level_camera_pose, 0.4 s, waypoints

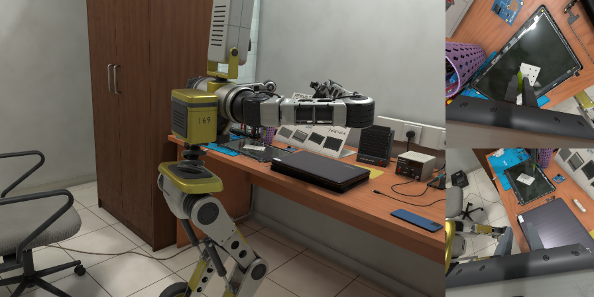R 324 322 1482, -35 71 61, 87 0 49, 30. L 237 446 1884, -2 100 1, -23 1 -97, 10. Base. Camera 1320, 1 29 96, 100 -4 0
R581581620465571561587500549030 L559611721498600501477501403010 B500500500

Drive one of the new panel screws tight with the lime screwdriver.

L560614722498600502477501403000
